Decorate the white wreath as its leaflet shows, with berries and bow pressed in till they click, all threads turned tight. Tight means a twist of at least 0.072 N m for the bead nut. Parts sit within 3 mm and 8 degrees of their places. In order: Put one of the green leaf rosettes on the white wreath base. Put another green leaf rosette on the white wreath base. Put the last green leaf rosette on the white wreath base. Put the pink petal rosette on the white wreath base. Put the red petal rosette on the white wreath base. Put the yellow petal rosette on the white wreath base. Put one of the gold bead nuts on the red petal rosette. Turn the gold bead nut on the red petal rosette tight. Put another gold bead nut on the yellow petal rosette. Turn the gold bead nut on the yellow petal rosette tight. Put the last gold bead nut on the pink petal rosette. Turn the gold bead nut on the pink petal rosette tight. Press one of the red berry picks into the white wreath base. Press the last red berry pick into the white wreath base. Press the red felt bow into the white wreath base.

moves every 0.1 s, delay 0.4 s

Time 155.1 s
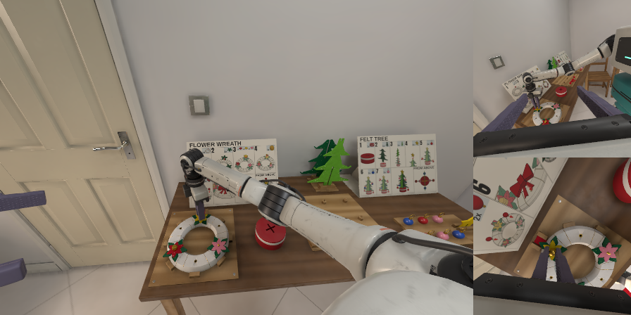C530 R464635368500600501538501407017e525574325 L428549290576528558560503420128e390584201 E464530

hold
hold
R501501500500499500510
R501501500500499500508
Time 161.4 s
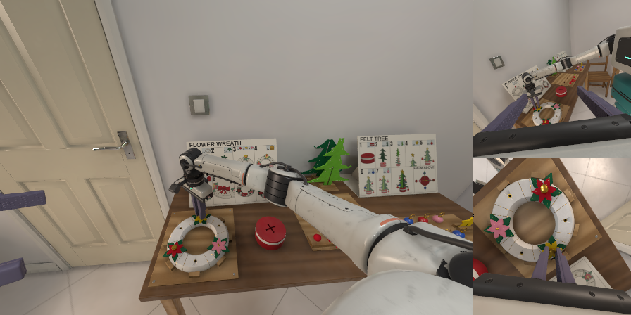C530 R463635368500600500439500579017e528565330 L428549290576528558560503420128e390584201 E464530

R500501500500552500500
R500501500500552501500
R500501500500552501500
R500501500500553500500
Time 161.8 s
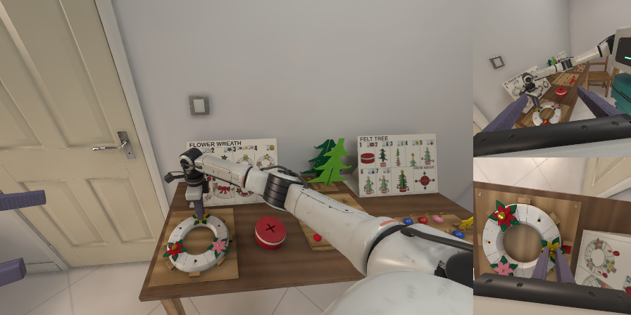C530 R463635368500600500505500600017e527567329 L428549290576528558560503420128e390584201 E464530

R500501500500553500500e496507496
R500501500500552500500
R500501500500552500500
R500501500500552500500
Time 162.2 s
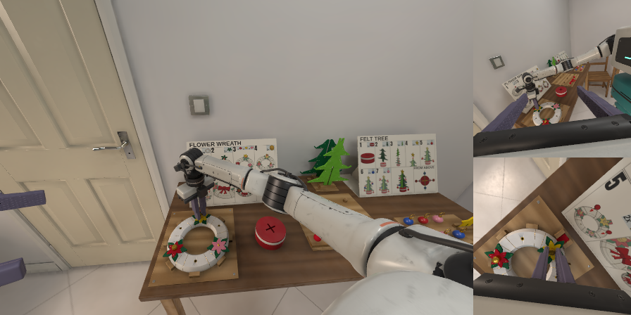C530 R463635367499600500581500559017e527569328 L428549290576528558560503420128e390584201 E464530

R500501500500552500500
R500501500500552500500
R500501500500553500500
R500501500500553500500
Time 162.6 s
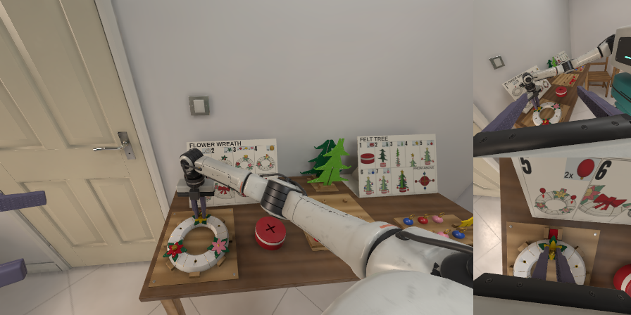C530 R463635368500600500600500492017e527571327 L428549290576528558560503420128e390584201 E464530

R500501500499552500500e494507495
R500501500499552500500
R500501500500549500500
R500501500500530500500
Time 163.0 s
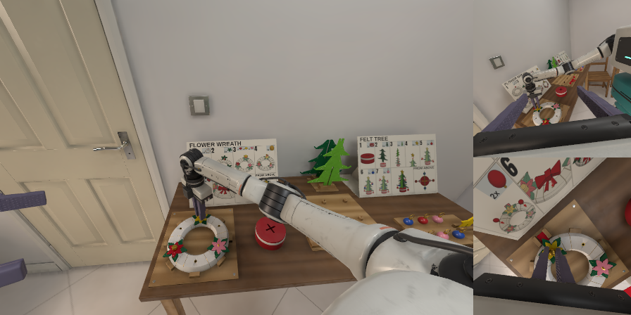C530 R463635368500600501564501423017e526573325 L428549290576528558560503420128e390584201 E464530

R500501500500510500500
hold
hold
R500501500500500500510
